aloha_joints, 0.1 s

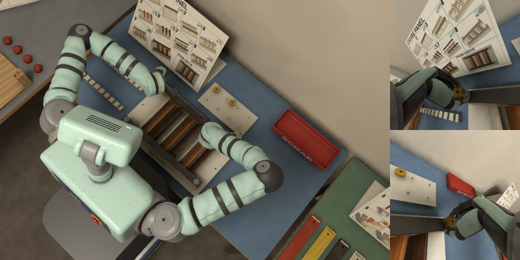R joints 107 51 -116 121 -149 92 -67, 457 -183 913, 0 0 -100, 77 -63 0, 20, tips 12 23 104, 20 56 105, 5 54 105. L joints 79 57 -80 123 90 -122 164, 458 184 929, 0 0 -100, -80 -60 0, 20, tips 12 -23 104, 20 -56 105, 5 -55 105. Torso joints 258. Base. Camera 6 -306 2305, 27 18 -95, 67 -74 5
[1.370, 0.987, -1.401, 2.150, 1.570, -2.134, 2.856, 0.24, 0.012, -0.023, 0.104, 0.020, -0.056, 0.105, 0.005, -0.055, 0.105, 1.864, 0.885, -2.028, 2.113, -2.601, 1.611, -1.177, 0.24, 0.012, 0.023, 0.104, 0.020, 0.056, 0.105, 0.005, 0.054, 0.105, 0.258, 0.000, 0.000, 0.000]

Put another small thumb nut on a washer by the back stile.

[1.360, 0.984, -1.405, 2.150, 1.556, -2.130, 2.857, 0.06, 0.013, -0.035, 0.101, 0.019, -0.048, 0.103, 0.005, -0.050, 0.103, 1.863, 0.887, -2.028, 2.113, -2.601, 1.609, -1.178, 0.06, 0.013, 0.036, 0.101, 0.019, 0.050, 0.104, 0.005, 0.051, 0.104, 0.258, 0.000, 0.000, 0.000]
